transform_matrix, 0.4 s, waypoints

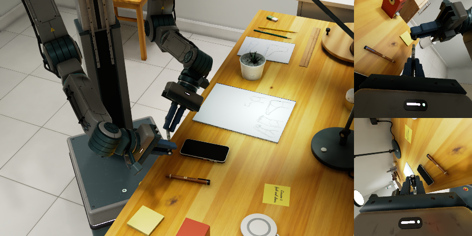R 687 24 930, -9 83 -55, -9 -55 -83, 13. L 601 54 930, 49 -63 -60, -27 -77 58, 8. Camera 1647 -262 1889, -73 24 -65, 34 94 -4
right matrix: 0.992 -0.090 -0.092 0.687 0.027 -0.554 0.832 0.024 -0.126 -0.828 -0.547 0.930; gripper: 0.013
left matrix: 0.829 -0.272 0.489 0.601 0.122 -0.765 -0.632 0.054 0.546 0.583 -0.601 0.930; gripper: 0.008

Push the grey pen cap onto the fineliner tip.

right matrix: 0.959 0.269 -0.089 0.674 0.216 -0.488 0.846 0.007 0.184 -0.830 -0.526 0.942; gripper: 0.000
left matrix: 0.897 -0.122 0.425 0.610 0.186 -0.766 -0.615 0.065 0.401 0.631 -0.665 0.929; gripper: 0.000
